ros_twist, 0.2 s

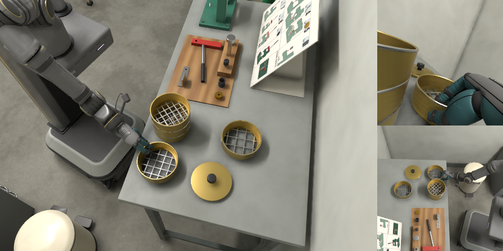R 583 -127 30, 50 27 -82, 81 -47 34, 0, tips 13 32 104, 18 45 106, 3 45 105. Base. Camera 932 -412 882, -29 42 -86, 84 54 -2

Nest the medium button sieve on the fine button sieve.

twist: {linear: {x: 0.000, y: 0.000, z: 0.000}, angular: {x: 0.00, y: 0.00, z: 0.00}}
gripper: {position: 0.000}
thumb: {thumb_x: 0.000, thumb_y: 0.013, thumb_z: -0.008}
index: {index_x: -0.002, index_y: -0.010, index_z: -0.006}
middle: {middle_x: 0.001, middle_y: -0.007, middle_z: -0.003}
cmd_vel: {linear: {x: 0.000, y: 0.000}, angular: {z: 0.00}}
